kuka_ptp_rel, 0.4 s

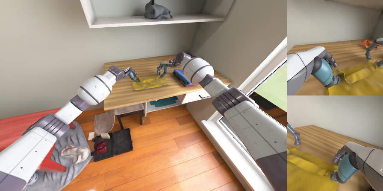R joints 94 25 -52 49 80 -55 -7, 1008 -160 833, -7 34 -94, 93 36 6, 36, tips 21 29 153, 30 86 154, 6 86 154. L joints 78 30 -49 84 36 -48 63, 941 70 837, 21 -53 -82, -97 -19 -13, 36, tips 21 -30 153, 29 -86 155, 6 -86 154. Torso joints 400. Base. Head 0 46. Camera 228 0 1351, 69 0 -72, 0 -100 0

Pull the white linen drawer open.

R: PTP_REL {A1 -2.04, A2 -0.24, A3 2.90, A4 0.28, A5 2.42, A6 4.12, A7 -3.91}
R: GRIP(36.9)
L: PTP_REL {A1 -0.42, A2 -0.98, A3 0.09, A4 -0.94, A5 -4.86, A6 2.99, A7 0.19}
L: GRIP(36.0)
